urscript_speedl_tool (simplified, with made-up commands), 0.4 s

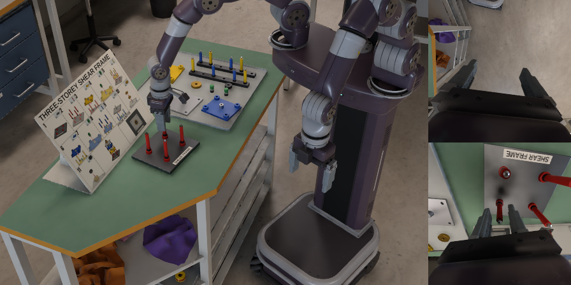R -195 1171 1484, 0 100 0, -26 0 -97, 38. L 228 996 1031, 0 100 0, 71 0 -70, 94. Base. Camera 2031, -1 65 76, 100 2 0

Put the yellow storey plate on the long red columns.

right: speedl(in_tool([-0.010, -0.022, -0.078, 0.00, 0.00, -0.01]), a=5)
right: rq_move(147)
left: speedl(in_tool([0.000, -0.001, 0.000, 0.00, 0.00, 0.00]), a=5)
left: rq_move(0)
set_base([0.000, 0.000, 0.000])
